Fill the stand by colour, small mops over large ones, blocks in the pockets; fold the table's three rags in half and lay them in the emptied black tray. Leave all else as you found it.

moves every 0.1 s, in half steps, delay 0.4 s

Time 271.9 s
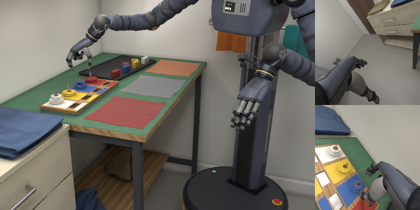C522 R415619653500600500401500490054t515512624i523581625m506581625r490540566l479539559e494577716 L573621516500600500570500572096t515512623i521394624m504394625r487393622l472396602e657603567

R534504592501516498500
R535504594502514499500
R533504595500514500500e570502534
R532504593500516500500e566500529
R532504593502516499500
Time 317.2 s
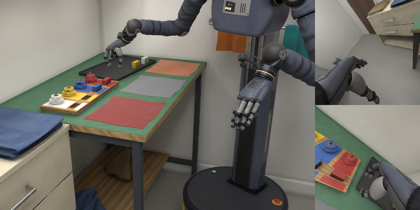C522 R449627689499600501408498539040t516519624i524574625m506574625r490540566l478539559e531588731 L573621516500600500570500572096t515512623i521394624m504394625r487393622l472396602e657603567

R533502597e573484509
R533502597500504500500e571496494
R531504595500504500500e566508483
R531504595500504500500e558514477
R532504591500504500500e548512478
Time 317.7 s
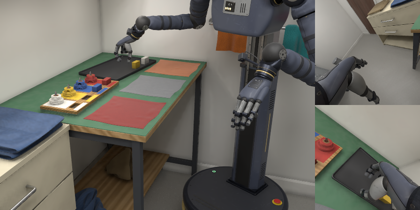C522 R458628716499600501410499543040t516519624i524574625m506574625r490540566l478539559e551581741 L573621516500600500570500572096t515512623i521394624m504394625r487393622l472396602e657603567

R530506583500504500500e536512480
R523516566e523514479
R515530546502502499500e512512484
R509538524
R503540510
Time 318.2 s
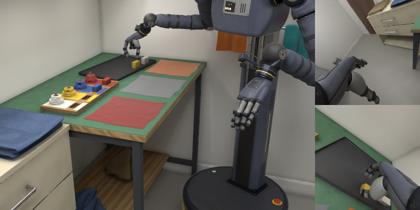C522 R467629743499600500411499546040t516519624i524574625m506574625r490540566l478539559e570582736 L573621516500600500570500572096t515512623i521394624m504394625r487393622l472396602e657603567

R501534502
R500530500500500500500
R500522500
hold
hold
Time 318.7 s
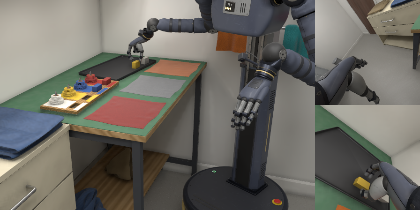C522 R470637750500600501411499547040t516519624i524574625m506574625r490540566l478539559e572585733 L573621516500600500570500572096t515512623i521394624m504394625r487393622l472396602e657603567

Rt499504500i500496500m500496500
Rt499505500i500495500m500495500
Rt500505500i500495500m500495500
Rt500504500i500495500m500495500
Rt500504500i500495500m500495500
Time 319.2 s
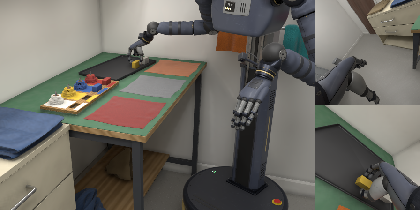C522 R470641750500600501411500547040t515519624i524574625m506574625r490540566l478539559e571586732 L573621516500600500570500572096t515512623i521394624m504394625r487393622l472396602e657603567

Rt500504500i500495500m500495500
Rt500504500i500495500m500495500
Rt500504500i500495500m500495500
Rt500504499i500498499m500498499
Rt501513496i499495498m500495497r500500498l500501498
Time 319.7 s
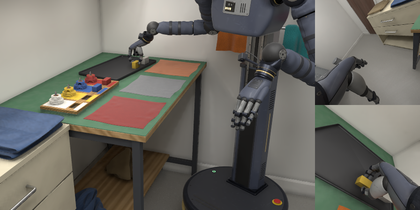C522 R470641750500600501411499547024t515526624i524565625m506566625r490540566l478539559e571586732 L573621516500600500570500572096t515512623i521394624m504394625r487393622l472396602e657603567

Rt502520494i498492497m500492496r500500497l501500497
Rt502521493i498490497m500491496r500500497l501501497
Ri498489497m500489496r500500497l501501498
Rr500500497l501500498
Rt502520494r500500497l500500498
Ri499489496r500500497l500500498
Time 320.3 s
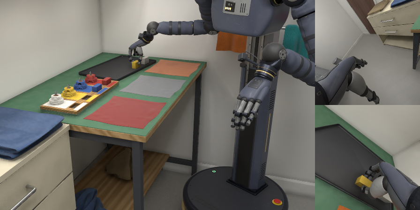C522 R470641750500600501411500547019t515529624i524563625m506563625r490540564l479539557e571586732 L573621516500600500570500572096t515512623i521394624m504394625r487393622l472396602e657603567

hold
R500498500r500501498l500501498
R500484500
R500466500
R501448498t502521493r499501498l500501499
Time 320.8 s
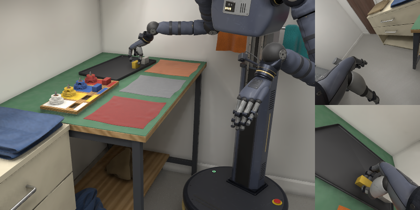C522 R470641750500600501412499547018t515529624i523563625m507563625r490540559l479540554e571586732 L573621516500600500570500572096t515512623i521394624m504394625r487393622l472396602e657603567

R500434494
R489438470
R479452441500498500500
R471474421500496500500
R468492409
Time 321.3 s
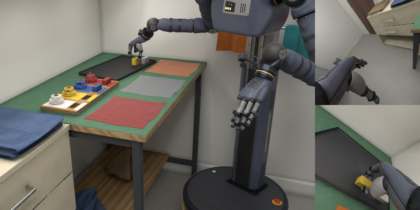C522 R470632749500600501412499547018t515529624i524562625m507562625r490542557l478542552e572583734 L573621516500600500570500572096t515512623i521394624m504394625r487393622l472396602e657603567

R470500407500498500500
R470500407500496500500e452526484
R470500407e448524484
R470498407500496500500e444526478
R470500407e441528475
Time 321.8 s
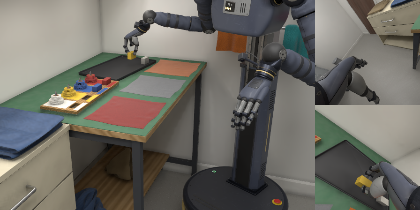C522 R464624733499600501411499545018t515529624i524562625m507562625r490542556l478542551e566587733 L573621516500600500570500572096t515512623i521394624m504394625r487393622l472396602e657603567

R469500405500496500500e438526472
R468498407e437524468
R468498407498496501500e435522462
R470500407e436522458
R470500407501496502500e437518453
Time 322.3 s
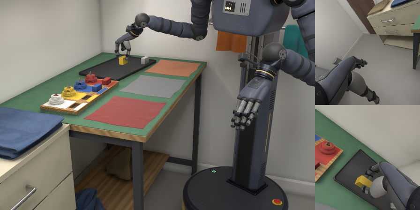C522 R455624706499600501409499542018t515529624i524562625m507562625r490542556l478542551e548595726 L573621516500600500570500572096t515512623i521394624m504394625r487393622l472396602e657603567

R470500407e438516449
R470500407500496500500
R470500407
R470498407498496501500
R470498407499496502500
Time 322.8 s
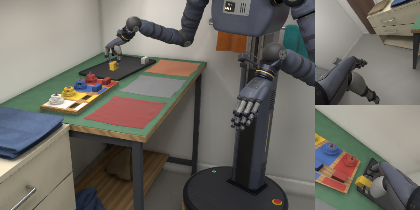C522 R446624680498600501408498539018t515529624i524562625m507562625r490542556l478542551e530601714 L573621516500600500570500572096t515512623i521394624m504394625r487393622l472396602e657603567

R470500407
R470500407501498502500
R470500407500496500500
R470500407500496500500e459490427
R470500407501496502500e461486428
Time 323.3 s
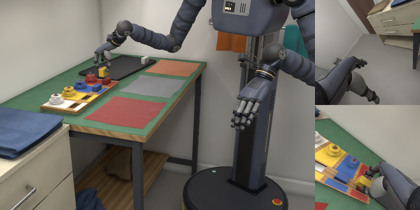C522 R438624657498600501407498537018t515529624i524562625m507562625r490542556l478542551e518603700 L573621516500600500570500572096t515512623i521394624m504394625r487393622l472396602e657603567

R471506411499496502500
R473516420
R484534450
R495548481
R499544498t503521493i499491497m498490495r500501500
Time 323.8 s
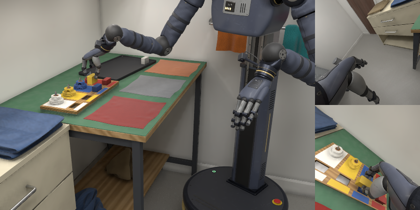C522 R429624632497600502406497534018t515529624i524562625m507562625r490542556l478542551e506601679 L573621516500600500570500572096t515512623i521394624m504394625r487393622l472396602e657603567

R501528504
R502512501
R502504499
hold
hold
